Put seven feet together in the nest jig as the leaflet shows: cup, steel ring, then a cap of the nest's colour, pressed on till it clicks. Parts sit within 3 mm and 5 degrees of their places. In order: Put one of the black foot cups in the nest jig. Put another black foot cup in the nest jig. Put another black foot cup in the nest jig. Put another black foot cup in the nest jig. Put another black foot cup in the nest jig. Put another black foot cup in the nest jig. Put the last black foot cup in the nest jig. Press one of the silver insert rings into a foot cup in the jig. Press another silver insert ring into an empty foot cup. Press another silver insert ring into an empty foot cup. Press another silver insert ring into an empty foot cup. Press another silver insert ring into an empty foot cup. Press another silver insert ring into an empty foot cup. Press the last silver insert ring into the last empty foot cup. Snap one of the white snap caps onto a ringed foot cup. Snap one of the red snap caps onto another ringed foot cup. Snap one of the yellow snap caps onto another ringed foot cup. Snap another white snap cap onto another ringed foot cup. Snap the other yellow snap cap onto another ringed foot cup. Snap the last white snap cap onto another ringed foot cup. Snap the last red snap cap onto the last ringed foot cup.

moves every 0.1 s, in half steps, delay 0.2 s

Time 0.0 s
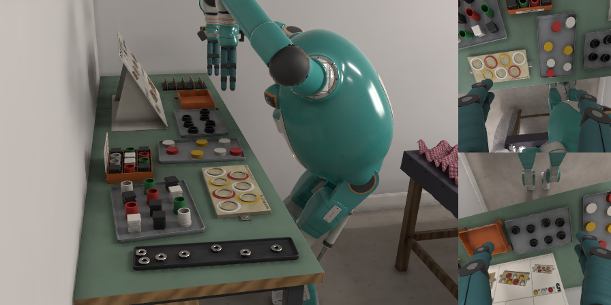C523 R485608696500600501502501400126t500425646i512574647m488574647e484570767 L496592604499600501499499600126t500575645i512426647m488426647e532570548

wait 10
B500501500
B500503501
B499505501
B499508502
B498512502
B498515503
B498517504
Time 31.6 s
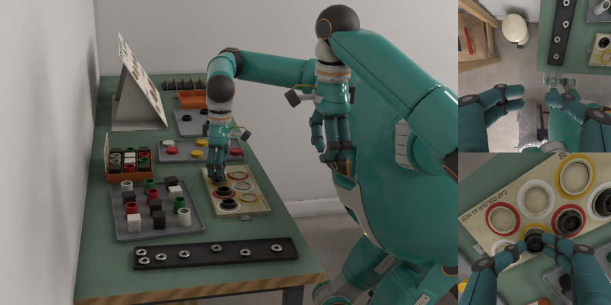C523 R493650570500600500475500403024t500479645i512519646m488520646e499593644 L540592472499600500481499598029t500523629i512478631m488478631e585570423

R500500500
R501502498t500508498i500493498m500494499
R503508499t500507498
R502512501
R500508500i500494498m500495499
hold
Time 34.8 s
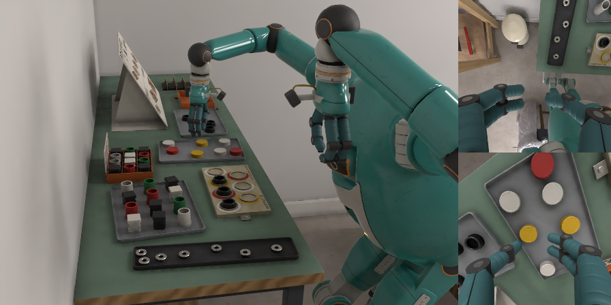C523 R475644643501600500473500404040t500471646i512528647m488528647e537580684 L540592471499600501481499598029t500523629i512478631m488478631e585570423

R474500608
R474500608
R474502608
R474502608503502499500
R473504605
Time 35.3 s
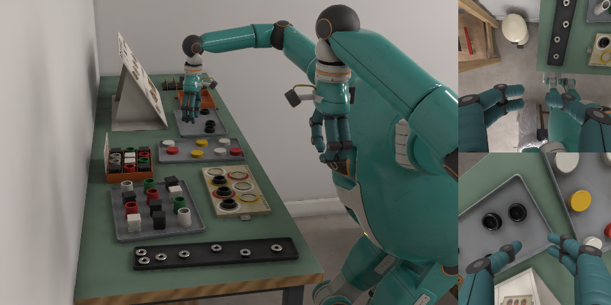C523 R468644672500600499472499404040t500471646i512528647m488528647e541579686 L540592471499600501481499598029t500523629i512478631m488478631e585570423

R474510600e477514492
R478520591e473514489
R484526564
R491530535
R496520514
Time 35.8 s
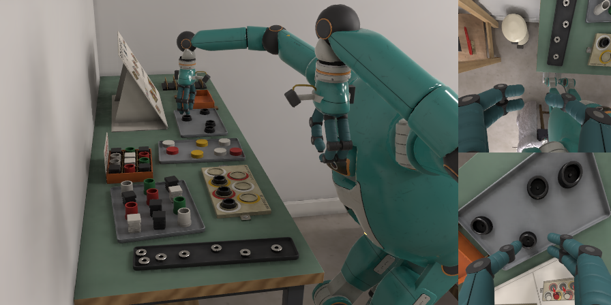C523 R462648696500600499471500404040t500471646i512528647m488528647e535583684 L540592472499600501481499598029t500523629i512478631m488478631e585570423

hold
hold
R501500498
hold
R500504500t500504500i500496500m500496500
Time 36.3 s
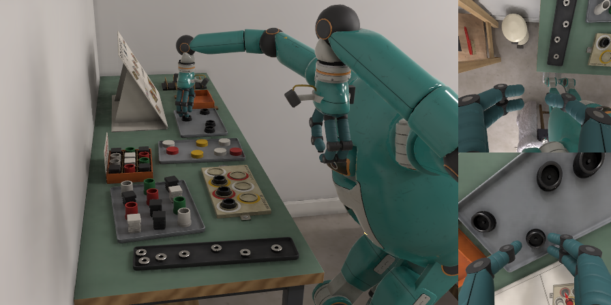C523 R461650698500600500471500404040t500471646i512528647m488528647e534584684 L540592471499600501481499598029t500523629i512478631m488478631e585570423

R501518498t500512500i500488500m500488500
R501530498t500509500i500492500m500492500
Rt500505499i500496499m500496499
R500504500t500506498i500496499m500496499
R500498500t500508497i500494498m500493498
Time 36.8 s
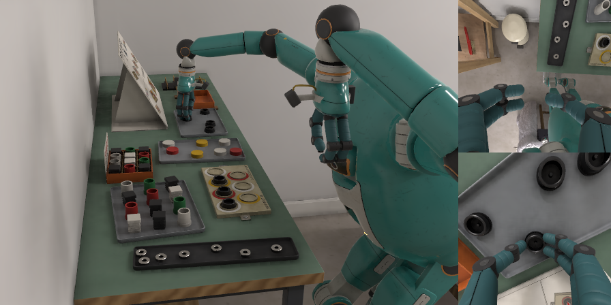C523 R462654698500600500471500404026t500478646i512521647m488521647e534585684 L540592471499600501481499598029t500523629i512478631m488478631e585570423

Rt500509497
Rt500509497i500493498m500492498
Rt500510497i500492498
R500498500m500491498
R498494499t500511496i500491497m500491497
R501482496
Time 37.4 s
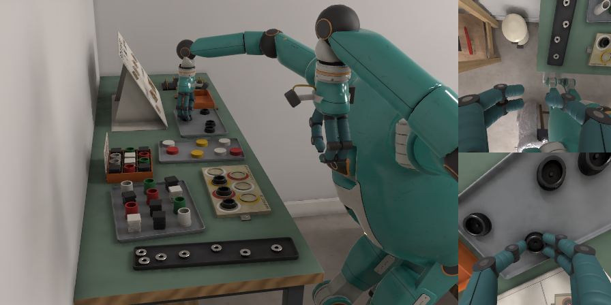C523 R462654698500600500471500404024t500479645i512521646m488520647e534585684 L540592471499600501481499598029t500523629i512478631m488478631e585570423

R504468486t500513495i500490497m500489496
R511460459500502500500
R518462430t500515495i500489497m500488496
R522472409500502500500
R525484401499504502500
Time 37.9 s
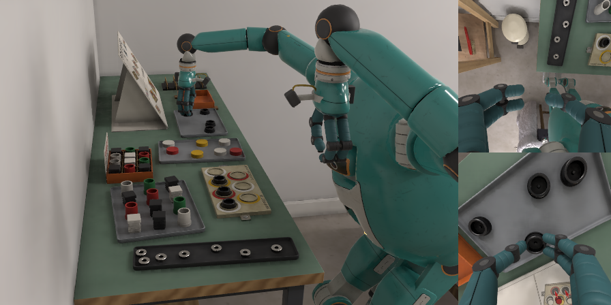C523 R464646689500600501470501405023t500480645i512520646m488520647e538581685 L540592472499600500481499598029t500523629i512478631m488478631e585570423

R526494397497504501500
R526500397
R527502395498502499500
R527500395498504499500
R527500395
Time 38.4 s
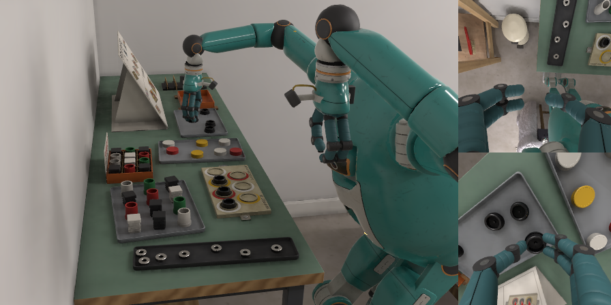C523 R471644662499600501467500405023t500480645i512520647m488520647e541578686 L540592471499600500481499598029t500523629i512478631m488478631e585570423

R526500397498502499500
R524500396498502499500e467510485
R525500394e462510482
R527500395498502499500e455510474
R529500396499504497500
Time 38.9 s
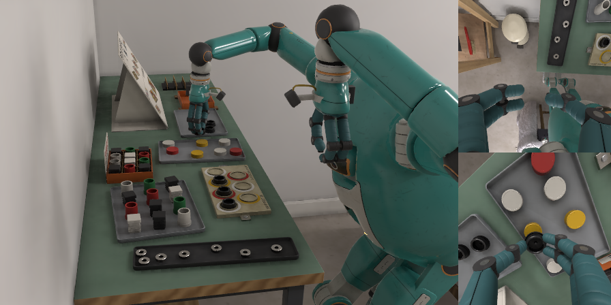C523 R477644634499600501465500406023t500480645i512520647m488520647e534580683 L540592471499600500481499598029t500523629i512478631m488478631e585570423

R527500395
R527500395498502499500
R526502397498504499500
R526504397i500488496
R525510401500502500500
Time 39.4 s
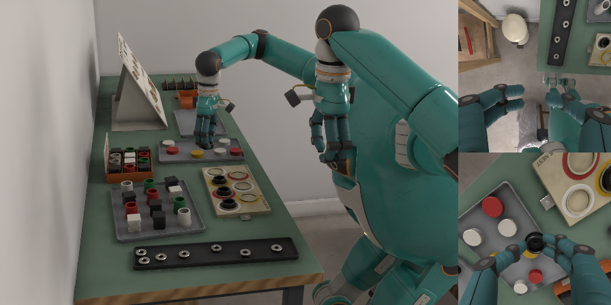C523 R485644606500600500462500407023t500480645i512520647m488520647e519585672 L540592471499600500481499598029t500523629i512478631m488478631e585570423

R524516410e448516441
R516526436
R509528465
R503520488498502499500
hold
